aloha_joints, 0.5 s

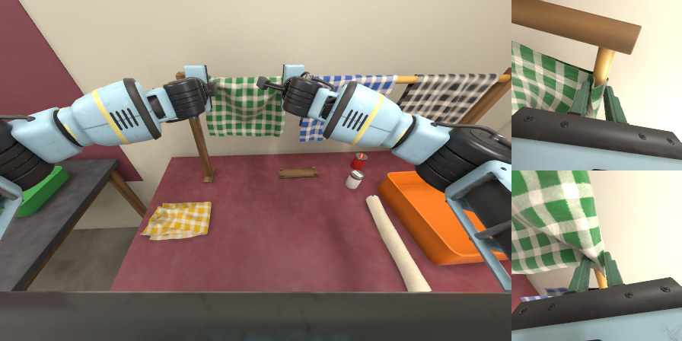R joints 98 23 -80 87 12 -63 -16, 706 -95 1243, 99 3 -17, 17 1 99, 24. L joints 103 33 -87 92 -165 61 -10, 698 155 1243, 99 0 -17, 17 0 99, 25. Torso joints 502. Base. Head 0 45. Camera 115 0 1430, 71 0 -70, 0 -100 0
[1.806, 0.568, -1.524, 1.613, -2.872, 1.068, -0.168, 0.23, 1.715, 0.409, -1.393, 1.510, 0.215, -1.102, -0.271, 0.22, 0.502, 0.000, 0.000, 0.000, 0.001, 0.782]

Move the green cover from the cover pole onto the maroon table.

[1.808, 0.577, -1.522, 1.640, -2.867, 1.086, -0.169, 0.18, 1.713, 0.418, -1.387, 1.535, 0.214, -1.117, -0.264, 0.16, 0.502, 0.000, 0.000, 0.000, 0.001, 0.782]
